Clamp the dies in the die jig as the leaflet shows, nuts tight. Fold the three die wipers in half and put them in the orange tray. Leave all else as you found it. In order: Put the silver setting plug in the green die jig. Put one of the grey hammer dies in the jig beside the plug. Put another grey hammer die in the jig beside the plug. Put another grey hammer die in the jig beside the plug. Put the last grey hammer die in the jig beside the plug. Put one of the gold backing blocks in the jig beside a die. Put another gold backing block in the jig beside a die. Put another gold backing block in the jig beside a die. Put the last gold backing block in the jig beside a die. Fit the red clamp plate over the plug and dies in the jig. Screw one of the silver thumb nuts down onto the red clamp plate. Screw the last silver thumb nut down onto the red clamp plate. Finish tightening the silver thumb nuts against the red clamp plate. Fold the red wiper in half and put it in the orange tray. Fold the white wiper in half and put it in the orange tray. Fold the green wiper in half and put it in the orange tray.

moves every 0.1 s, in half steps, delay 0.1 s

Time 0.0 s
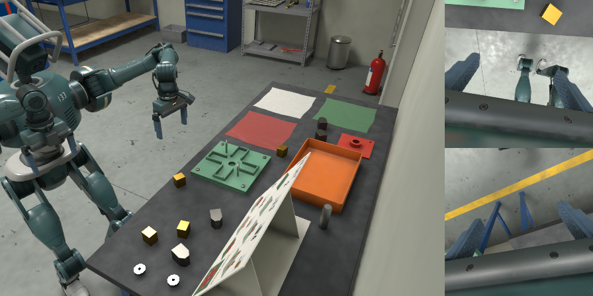C536 R373657446500600500563500578110e316614400 L455662498500600500436500423110e443620572

hold
B501501500
B502503499
B504507497
B506511495
B508515494
B510518493
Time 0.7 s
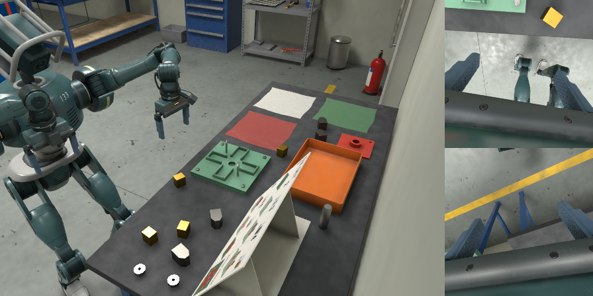C536 R376657447500600500564500577110e319614402 L458662498500600500435500424110e449620573

B512521492
B514523491
B516526490
B518529488
B519532487
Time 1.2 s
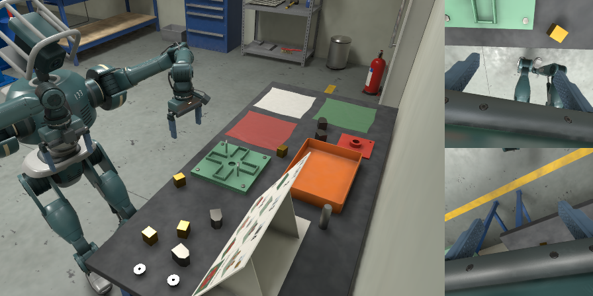C536 R387657450500600500566500575110e329614407 L470662499500600500433500426110e465620573

B520534486
B521535486
B522536485
B523538485
B523539485
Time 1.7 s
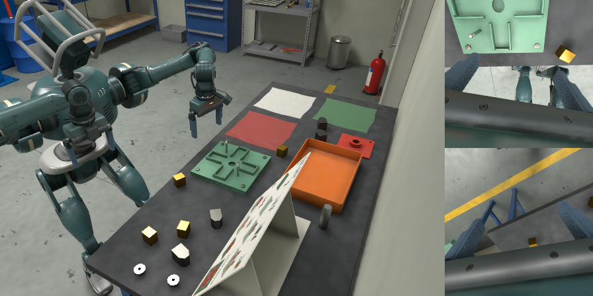C536 R404657454500600500570500571110e344614414 L489662498500600500429500429110e488620573

B524540484
B524540484
B524540484
B523539484
B523539484
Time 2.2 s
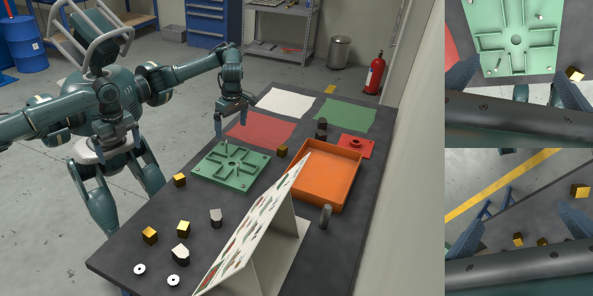C536 R421657457500600500574500567110e358614419 L509662497500600500426500433110e509620572

B523538485
B522537486
B521535486
B520533486
B518531487
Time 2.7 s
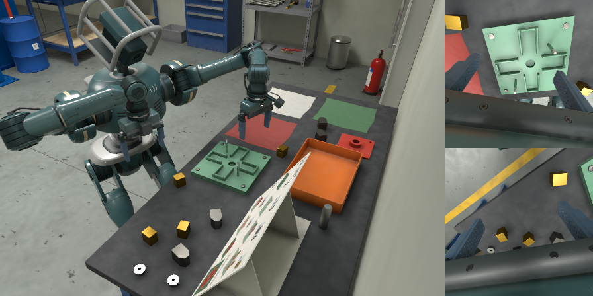C536 R441657460500600500578500563110e377614426 L531662494500600500422500438110e538620568

B517528489
B515526490
B514523491
B512520492
B510516493
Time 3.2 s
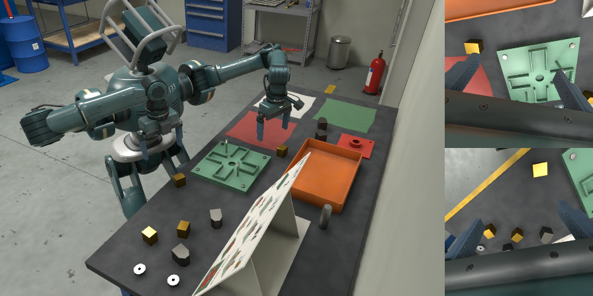C536 R453657461500600500580500560110e386614429 L544662492500600500419500441110e551620566

B507513495
B505510496
B504507498
hold
hold
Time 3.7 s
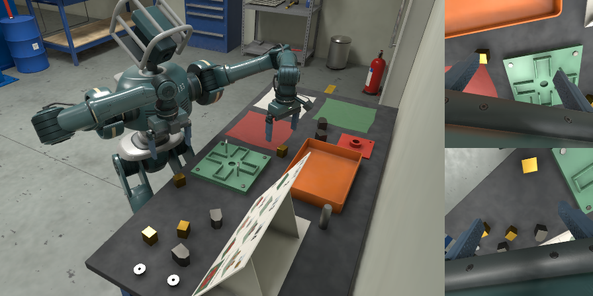C536 R459657461500600500581500559110e392614431 L551662490500600500418500442110e559620565

hold
hold
hold
L504500498500492500460
L505500496502484501460
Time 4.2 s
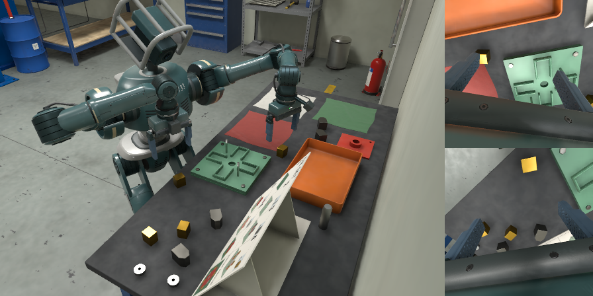C536 R459657461500600500581500559110e392614431 L551662490500600500418500442110e559620565

L509502494502476501460
L513502492503468502462
L516502492503464502500
L514504491503464502500
L514504491502466504500
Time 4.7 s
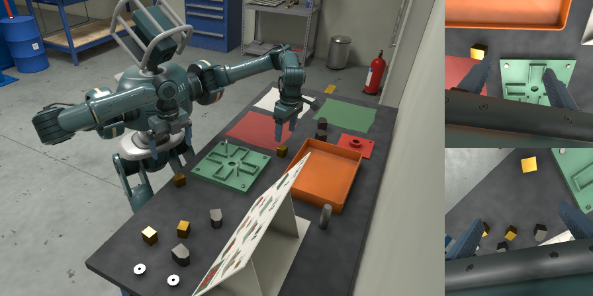C536 R459657461500600500581500559110e392614431 L554663488498600502437500423067e559620562

L514504491502466504500
L514504491502464504500
L514504491502464504500e497494490
L514504491502464504500
L516504489501466506500
